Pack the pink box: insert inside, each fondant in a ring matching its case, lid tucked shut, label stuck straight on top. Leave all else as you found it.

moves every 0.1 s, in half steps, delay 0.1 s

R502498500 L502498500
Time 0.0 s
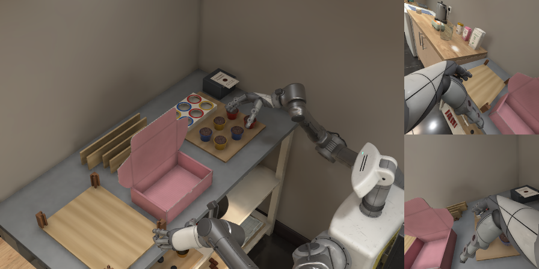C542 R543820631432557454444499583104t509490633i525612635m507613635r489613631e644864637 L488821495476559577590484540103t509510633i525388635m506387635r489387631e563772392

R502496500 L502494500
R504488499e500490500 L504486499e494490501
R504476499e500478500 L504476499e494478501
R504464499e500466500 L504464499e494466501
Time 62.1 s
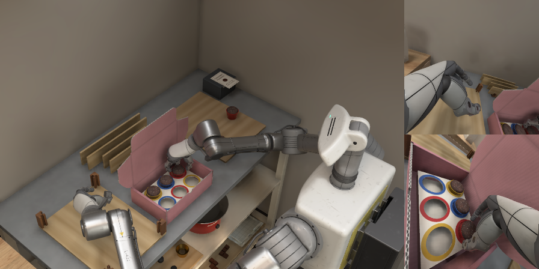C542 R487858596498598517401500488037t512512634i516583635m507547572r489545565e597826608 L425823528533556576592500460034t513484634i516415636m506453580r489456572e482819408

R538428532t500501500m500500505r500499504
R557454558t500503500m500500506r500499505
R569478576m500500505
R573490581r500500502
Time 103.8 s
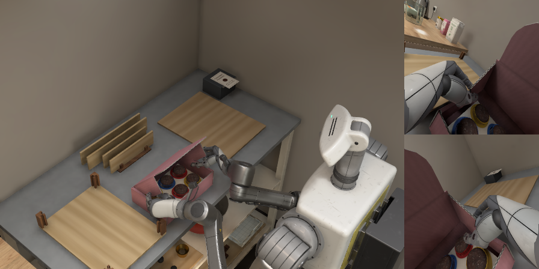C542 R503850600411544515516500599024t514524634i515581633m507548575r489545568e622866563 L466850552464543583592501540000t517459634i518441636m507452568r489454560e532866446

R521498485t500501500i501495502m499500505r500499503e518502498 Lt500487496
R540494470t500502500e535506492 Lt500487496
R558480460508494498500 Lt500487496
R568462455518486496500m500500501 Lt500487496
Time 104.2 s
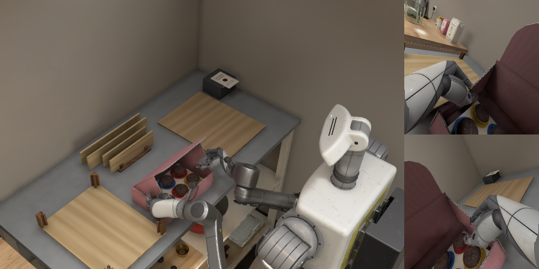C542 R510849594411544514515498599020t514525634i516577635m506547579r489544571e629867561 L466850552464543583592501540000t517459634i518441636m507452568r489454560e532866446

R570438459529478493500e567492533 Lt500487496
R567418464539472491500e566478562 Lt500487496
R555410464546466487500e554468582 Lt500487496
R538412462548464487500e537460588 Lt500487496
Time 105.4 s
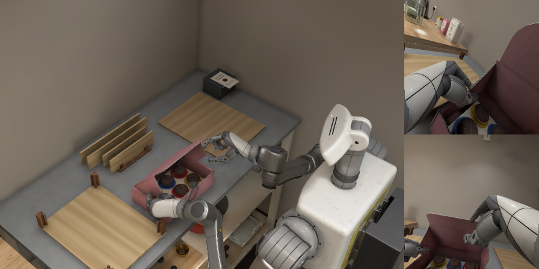C542 R511810567419558504449427545020t514525634i517576635m507547580r489544571e624841604 L466850552464543583592501540000t517458634i518441636m507452568r489454560e532866446

R425458442546464487500e403408558 Lt500488496
R413472445544466487500e403412541 Lt500488496
R415502463533474492500e429440521 Lt500488496
R427528486521482495500 Lt500488496
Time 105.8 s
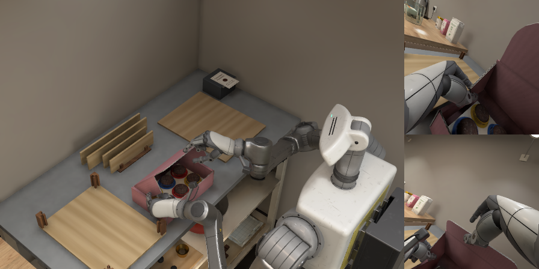C542 R493806556423564504437423508020t514526634i517576635m507547580r489544571e606825613 L466850552464543583592501540000t517458634i518441636m507452568r489454560e532866446

R450538506510490498500 Lt500488496
R472532513504496499500 Lt500488496
R499528502 Lt500488496
R516526488501500504500 Lt500488496
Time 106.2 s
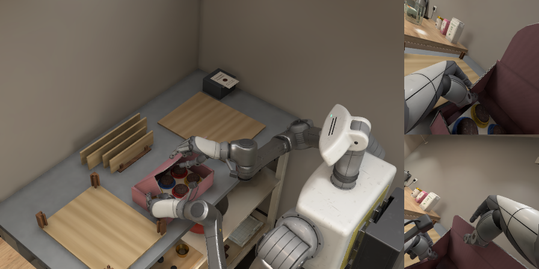C542 R488812558424564504436423503020t514526634i517576635m507547580r489544571e605826612 L466850552464543583592501540000t517458634i518441636m507452568r489454560e532866445

R526534479500500508500 Lt500488496
R527544477500500510500e538556468 Lt500488496
R523552482500500510500i500497500e541556466 Lt500488496
R515558486500500510500e541554464 L503500503t500487496
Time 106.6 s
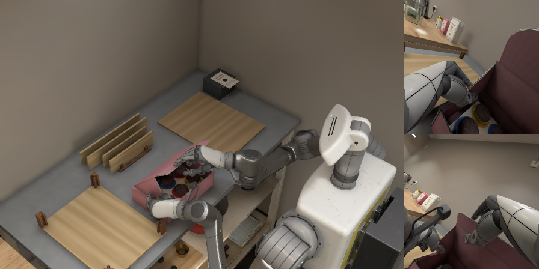C542 R493820554420559505441419503022t514526634i516580636m507547580r489544571e612836606 L466851552464543583592501540000t517458634i518442636m507452568r489454560e532866445

R508560492i500494500 Lt500488496i502517493
R498562500i501492499 Lt500488496
R486562511i501490499r500500502 Lt500488496
R479556517i501489499 Lt500488496i503516494
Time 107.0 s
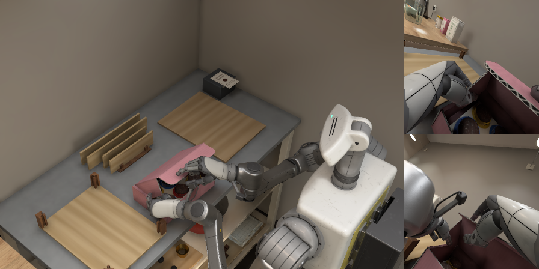C542 R493832554418556505444417503020t514526634i517577636m507547580r489544571e618844599 L466851553464543583592501539000t517458634i517442636m507452568r489454560e532866446

R474548521i500492499 Lt500488496
R473542523e496506491 Lt500488496
R474530521 Lt500488496
R481518517 Lt500488496
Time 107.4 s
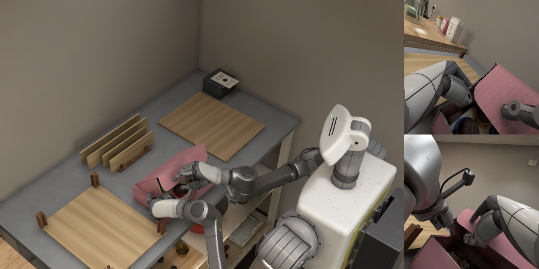C542 R489839557418557504443418503018t514526634i517572635m507547580r489544572e619847597 L466851553464543583592501539000t517458634i518441636m507452568r489454560e532866446

R499502502 Lt500488496
R514488490i499500500 Lt500488496
R521476485i499501500 Lt500488496
R521472485i499503500 Lt500488496
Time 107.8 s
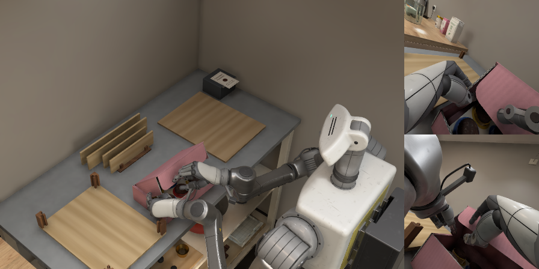C542 R490837556418557504443418503016t514526634i517570634m507547580r489544572e619846597 L466850553464543583592501539000t517458634i518441636m507452568r489454560e532866446

R518472488i499504501 Lt500488496
R510478491i499504501 Lt500488496
R505488495i499504501 Lt500489496
Ri499504501 Lt500489496
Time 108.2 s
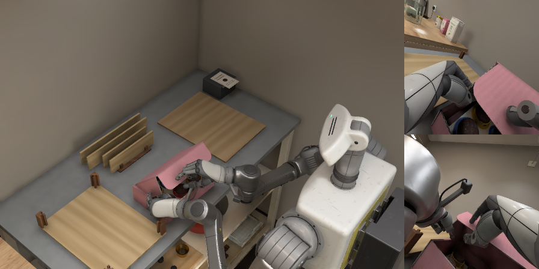C542 R493833554418557505443418503018t514526634i516573635m507547580r489544572e619845599 L466850553464543583592501539000t517458634i518441636m507452568r489454560e532866446

Ri499503500 Lt500489496
Ri500503500 Lt500488496
Lt500491497i502512495
Ri500501500 Lt500497499i501504499
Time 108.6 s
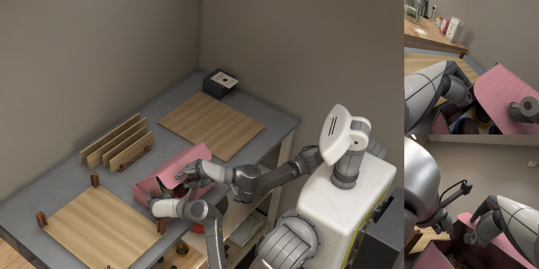C542 R493833554418557505443418503020t514526634i516577636m507547580r489544572e619845599 L466850553464543583592501539000t517458634i518442636m507452568r489454560e532866446

Lt500501500i500499500
hold
Ri500499500 Lt500501500i500499500
Lt500501500
Lt499503500i499497500
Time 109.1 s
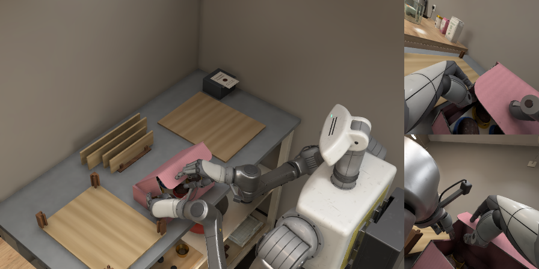C542 R493833554418557505443418503020t514526634i516577636m507547580r489544572e619845599 L466850553465544583592500539000t517460634i518439636m507452568r489454560e532866446

Ri500498500 Lt499508500i499492499m500501503r500501503
Lt499509500i498489498m500500505r500502506
Lt499506500i499493499m500503506r500503507
Ri500497499 Lm500501507r500502507
Li500501501m500499505r500501505
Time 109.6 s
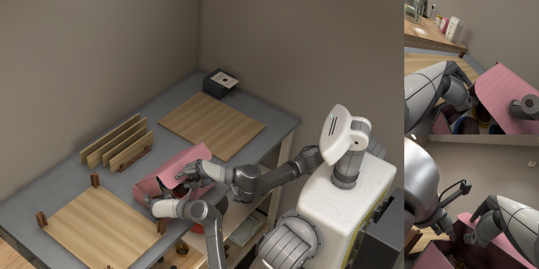C542 R493833554418557505443418503020t514526634i516577636m507547580r489544572e619845599 L466851553465544583592500539010t515468634i517429635m507454573r489456566e532866446

L505498497m500499505r500500504
L521496483e505502486
Ri499496500 L533496467500502498500m500500502e513506470
L529490448497508495500m500500502e506502449
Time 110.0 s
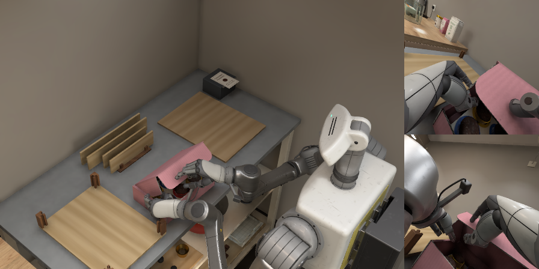C542 R493833554418557505443418503020t514526634i516576635m507547580r489544572e619845599 L470850549465544583592500538011t515469634i517430636m507453579r489457571e533866442

L511482436494516491500e482492432
Ri500496499 L474472432490528484500e432470420
L444466445486538477500e383442421
L428460482483546471500
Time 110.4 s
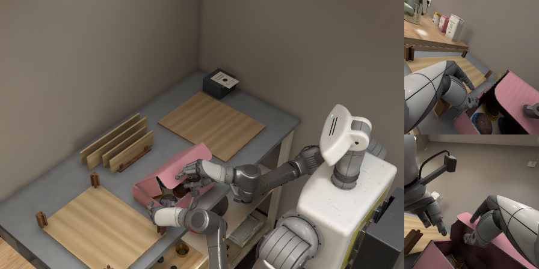C542 R493833554418557505443418503019t514526634i516575635m507547580r489544572e619845599 L469847539481550584597494525010t515469634i517430636m507453580r489457571e522861427

R500500500i501498500 L430458517481548472500
L431458539479548472500
L435458546479548470500
Ri500499500 L445462552480548470500
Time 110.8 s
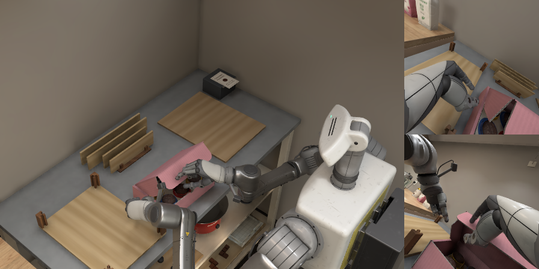C542 R493833554418557505443418503019t514526634i517574635m507547580r489544572e619845599 L456840542520561577597475495010t515469634i517430636m507453580r489457571e493841427

L458470559480548470500
Ri499500500 L480482571481548472500
L498492581481548472500
L513498589481548472500
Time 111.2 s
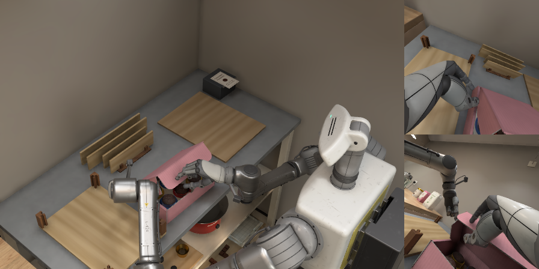C542 R493833554418557505443418503019t514526634i516574635m507547580r489544572e619845599 L450835554556561556582453468010t515469634i517430636m507453580r489457571e477822443

L522504591481546472500
L535510578484538477500
Ri500500499 L545516559490528484500
L545520533494514493500
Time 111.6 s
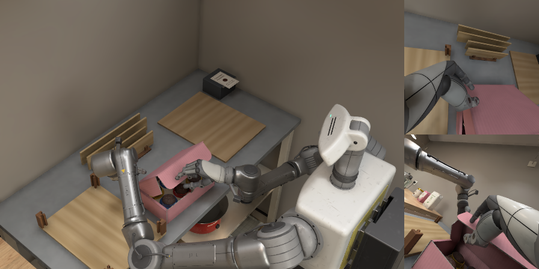C542 R493833554418557505443418503019t514526634i516575636m507547580r489544572e619845599 L456837569580553528559435453010t515469634i517430636m507453580r489457571e474812467

R503500497 L538516512498504499500
R507512496500506500500i500499500e504506493 L522510499
R512526497500510500500e510518481 L511506495
R510536498 L507506494
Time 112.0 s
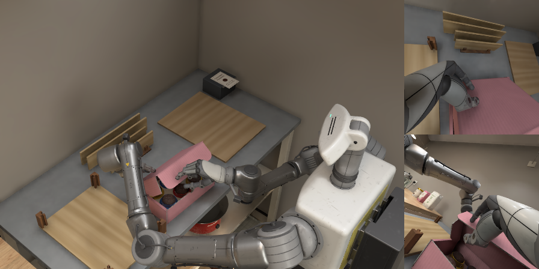C542 R494835554418557507443418505020t514526634i516577635m507547580r489544572e620847597 L462840572582552524556433451010t515468634i517430636m507453580r489457571e476814468

R506542499i500497500 L510508491
R502542500 L510508491503500505500
R502540500i500496500 L512506491509500510500
R500538500e509512486 L512506489511500514500
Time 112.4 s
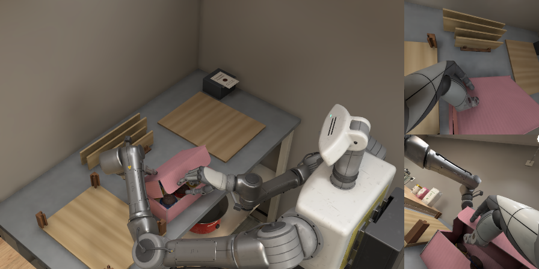C542 R495843554418557508443418506020t514526634i516577635m507547580r489544572e624851592 L463841571581553525558435450010t515468634i517430636m507453580r489457571e476817465

R499538502e507510488 L512506489516500515500
R499534502e505508488 L512510491516500517500
R499530502i500498500 L512510491517500519500
R499528502 L512510491515500519500
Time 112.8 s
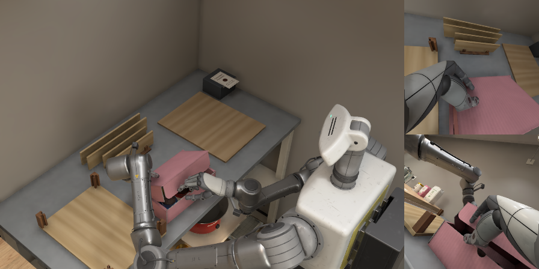C542 R494850554418557508443418506018t514526634i517574635m507547580r489544572e626853590 L465843569575559531564448444010t516468634i517430636m507453580r489457571e478823457

R500526502i499500500 L512512491514500517500
R504526499i499502501 L511512493516500517500t500501501
R505522497i499503501 L509512494514500517500
R505516497i499504501 L509510494511500514500
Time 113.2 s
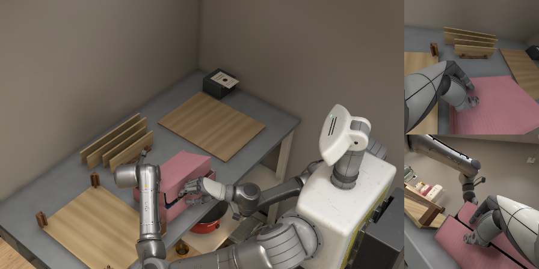C542 R495855554418557508443418506017t514526634i517572635m507547580r489544572e628855587 L466845568567564537570462440010t515468634i517430636m507453580r489457571e481828451

R503508497i499505500 L507510496508500508500
R502504500i498506500
Ri498507500 L504506499
hold
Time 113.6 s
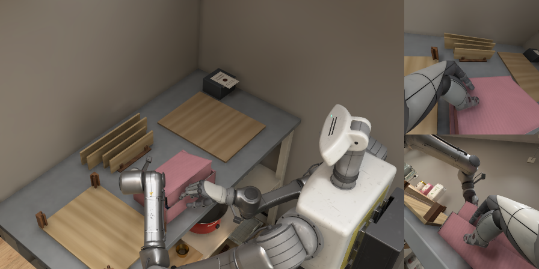C542 R495858553418557508443418506018t514526634i516572635m507547580r489544572e629856586 L467846567563566540572469438010t515468635i517430636m507453580r489457571e482830449

Ri498507501
R502494500500502500500
R517482492i499507501e504496507 Lt500502500
R534468488i499507501 L504504499500500502500
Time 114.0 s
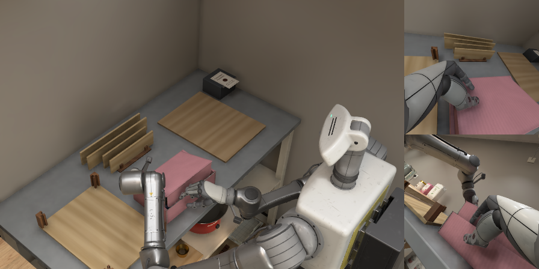C542 R497857552419557509443418506019t514526634i516575635m507547580r489544572e629856586 L467846567563566541572469438010t515468635i517430636m507453580r489457571e482830449

R549458507 L506508499504500507500
R556454530i500499500 L507512496509500512500
R548460536i501496500e542472539 L511514495514500517500t500501500
R533474527e530476530 L511516493517500519500
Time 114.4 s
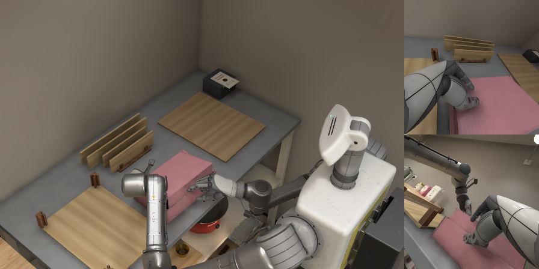C542 R506848556419558509443418506021t514526634i516579636m507547580r489544572e637852592 L467848567558568544574478436011t515469634i517430636m507453580r489457571e484833446

R516488515e514488515 L509518494519500520500
L509520494519500520500t500501500
R502498500 L507518494517500519500
L505514497514500515500
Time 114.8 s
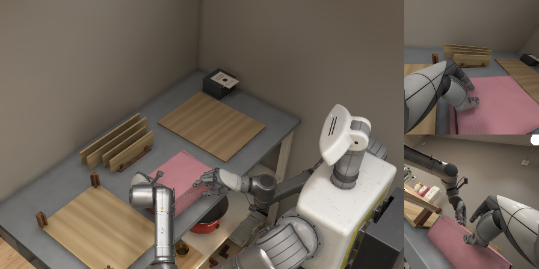C542 R508847558419557509443418506020t514526634i516577636m507547580r489544572e639850594 L468851566549569552576496435011t515469634i517430636m507453580r489457571e490840441

L503512497509500512500
L504508499506500509500
L502506500
L502504500502500501500
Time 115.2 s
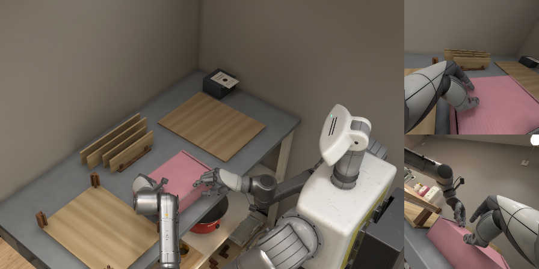C542 R508847558419557509443418506020t514526634i516577636m507547580r489544572e639850594 L469852566545570556575504434011t515469634i517430636m507453580r489457571e493843440

Lt500499500
hold
R502498501 L500500500
R511496520500502498500 L497482495
R521492544497506497500 L489462488500498500500
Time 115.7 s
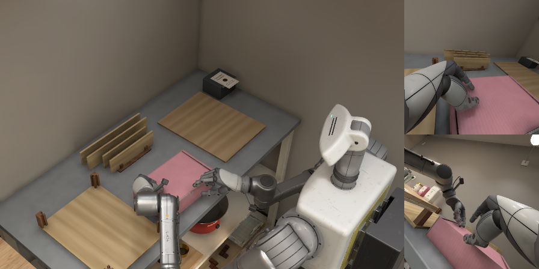C542 R509847559419557509443418506020t514526634i516577636m507547580r489544572e640850595 L469852566545569556575504434010t515468634i517430636m507453580r489457571e493842439

R535490570497512495500e539472528 L474446469500492498500
R543488584497516495500e547464534 L461444450500484498500
R547486596499518494500e552456537 L449448432501480496500
R546486600498518492500e553454535 L444454427501478496500
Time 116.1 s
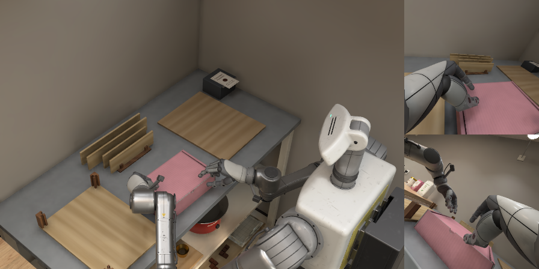C542 R516845574422561514441421513020t514526634i516577636m507547580r489544572e650843601 L462842559541569559580503440010t516468634i517430636m507453580r489457571e490839433

R547488602496518493500e555450532 L445460431501478496500
R549488602496518493500e552448531 L453466441501480496500
R549486603496518493500e550446529 L467474456501484496500
R549486603496518493500e547446526 L479482470500488498500
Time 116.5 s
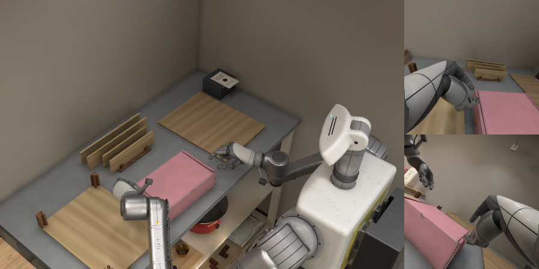C542 R525843595427565521438424522020t514526634i516577636m507547580r489544572e662832608 L451835546535567566588501453010t516468634i517430636m507453580r489457571e489837425

R547488602496518493500e544444522 L488490484
R547488602498518492500e540442521
R547486602498518492500e538442520
R549486602498518492500e535444516 L502498500
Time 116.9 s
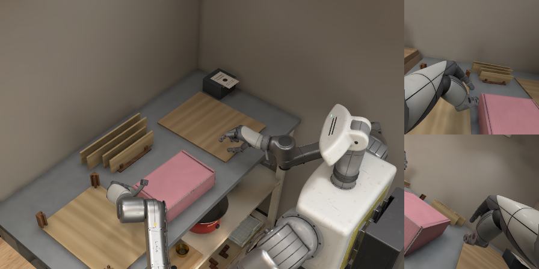C542 R535841617434570528438428532020t514526634i516577636m507547580r489544572e671819612 L449833543532567567590500456010t516468634i517430636m507453580r489457571e489836423

R547488602496518493500e530446513
R545490602496518493500e524448513
R539492606498516492500e517454512
R535496607498516492500e509462512
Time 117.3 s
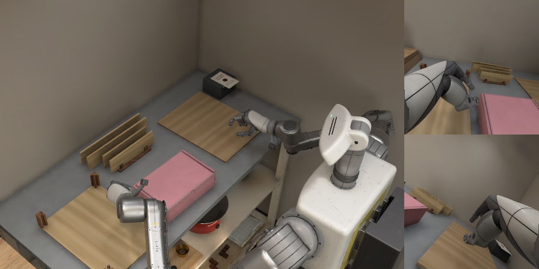C542 R544839639441574533438433541020t514526634i516577636m507547580r489544572e677808615 L449833543532567567590500456010t516468634i517430636m507453580r489457571e489836424

R532500608499516494500e501468512
R528504609499514494500 L501498498
R522508610499512494500
R518510609499512494500
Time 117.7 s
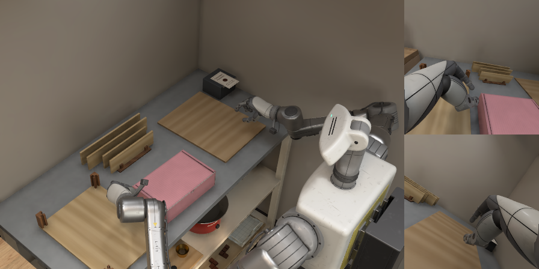C542 R551840662448577537439437548020t514526634i516577636m507547580r489544572e677803617 L449833543532567567590500456010t516468634i517430636m507453580r489457571e489836423

R512514610499512496500
R507516609499510496500
R505520610499510496500
R505518610499510496500e444516517
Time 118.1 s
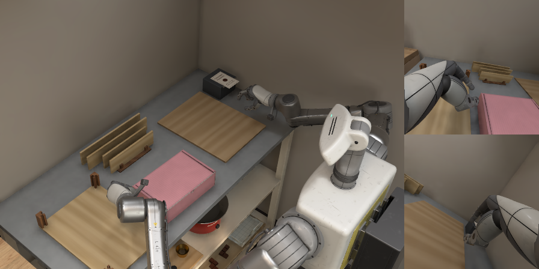C542 R553843685453579539441439553020t514526634i516577636m507547580r489544572e670806619 L449833543532567567590500456010t516468634i517430636m507453580r489457571e489836423

R505520610499510496500e438516517
R505518608499508496500e430518517
R503518600499508496500
R502516588501508496500
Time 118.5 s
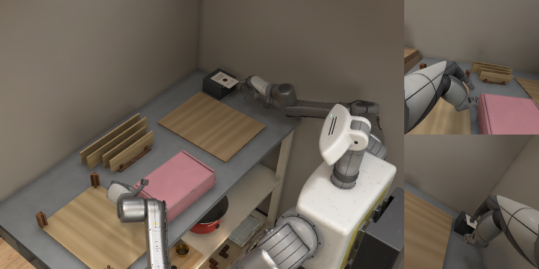C542 R554848708458581540443442558020t514526634i516576636m507547580r489544572e657809622 L449833543532567567590500456010t516468634i517430636m507453580r489457571e489836423

R501512566501506498500
R501506541501504498500
R500502518
hold
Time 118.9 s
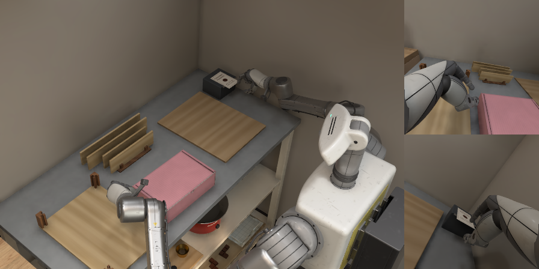C542 R555851721461582542444443560020t514526634i516577636m507547580r489544572e648811623 L449833543532567567590500456010t516468634i517430636m507453580r489457571e489836423

hold
hold
hold
hold
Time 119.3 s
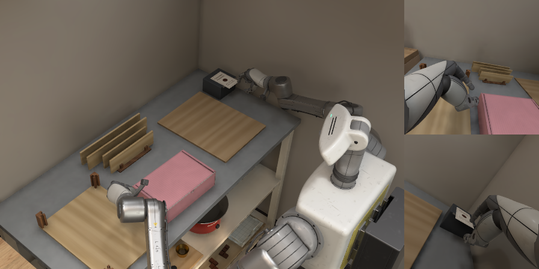C542 R555851721461582542444443560020t514526634i516576636m507547580r489544572e648812623 L449833543532567567590500456010t516468634i517430636m507453580r489457571e489836423

R499496496
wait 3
R489500505506500507500
R478506513513500513500
R469518524518500516500
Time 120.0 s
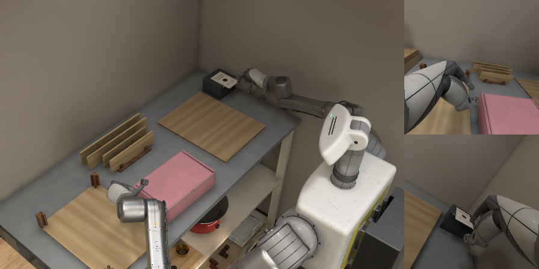C542 R553851722458580544446440558020t514526634i516576636m507547580r489544572e643819620 L449833543532567567590500456010t516468634i517430636m507453580r489457571e489836423

R462522532518502516500
R461520528513502511500
R465510518
R482498510
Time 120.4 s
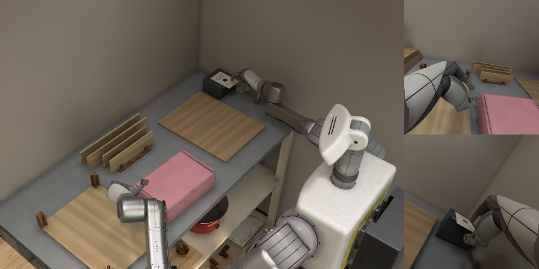C542 R545855729451571551452429552020t514526634i516576636m507547580r489544572e619827615 L449833543532567567590500456010t516468634i517430636m507453580r489457571e489836423

hold
hold
hold
Rt501502500i500496500
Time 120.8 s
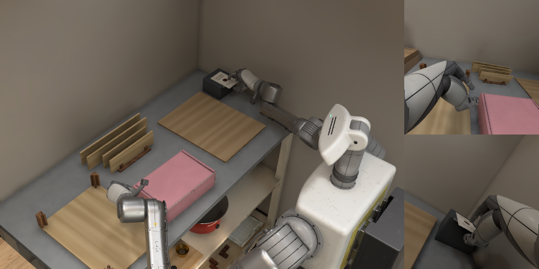C542 R544854730452571552452429552020t514526634i516576636m507547580r489544572e617826615 L449833543532567567590500456010t516468634i517430636m507453580r489457571e489836423

Rt501505500i500493500
Rt501505500i500493500
Rt501505500i500492499
Rt501505500i501492499
